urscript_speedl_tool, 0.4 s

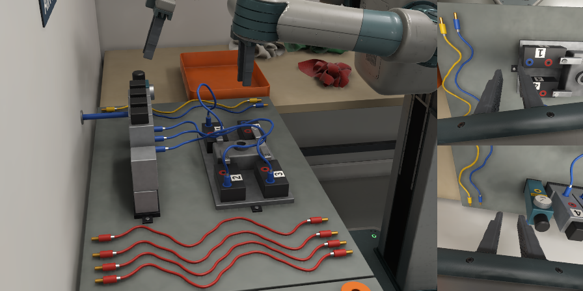R -196 494 1436, -34 94 -6, 15 0 -99, 29. L 73 581 1451, -4 100 -3, 32 -1 -95, 30. Base. Camera 1583, 0 48 88, 100 0 0

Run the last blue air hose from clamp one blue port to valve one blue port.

speedl(in_tool([-0.053, -0.133, 0.190, 0.00, 0.00, 0.00]), a=5) # right
rq_move(197) # right
speedl(in_tool([0.073, -0.089, 0.052, -0.02, 0.72, 0.03]), a=5) # left
rq_move(195) # left
set_base([0.000, 0.000, 0.000])
